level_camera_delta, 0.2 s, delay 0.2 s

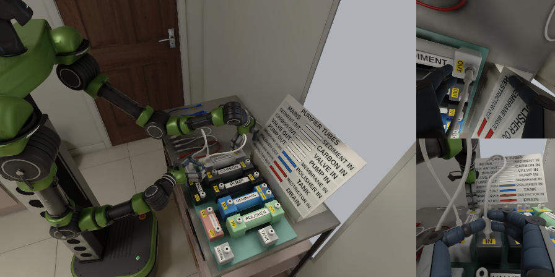R -9 757 623, 91 -2 41, 41 -4 -91, 3, tips 0 -8 124, 12 11 130, -12 13 131. L 183 793 783, 10 99 4, 83 -10 55, 94, tips 0 50 145, 12 -64 146, -12 -60 146. Base. Camera 1757, 1 70 72, 100 -1 0

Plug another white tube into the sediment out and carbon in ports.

R498499499500500500497t500517487i500482488m500480486 L484485494502500498504t500503500i500512500m500488497 B499500500
